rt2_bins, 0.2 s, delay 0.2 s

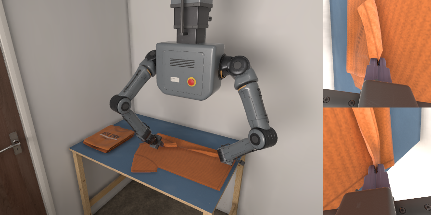R 237 -220 26, 76 0 -65, 65 1 76, 4. L 137 278 36, 76 0 -64, -64 0 -76, 4. Base. Camera -1041 -501 892, 78 51 -37, 54 -84 -1

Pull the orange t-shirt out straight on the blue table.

0 128 128 126 128 128 128 255 127 128 125 128 128 128 254 128 128 128
